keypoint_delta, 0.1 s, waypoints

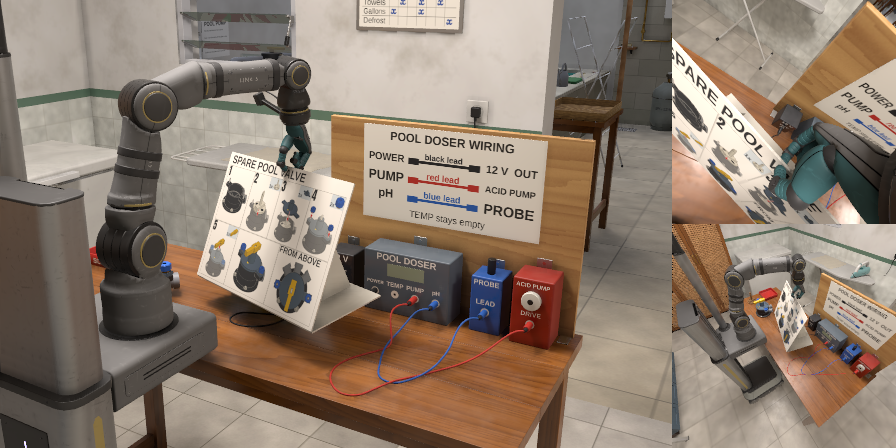R -107 390 1540, -38 86 -32, 61 50 61, 0, tips 15 31 90, 16 43 91, 5 38 53. Base. Camera 725, 0 31 95, 100 0 0

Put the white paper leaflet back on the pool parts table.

R508538492506498488508502496t502516489i503485488m500500501 B500500500
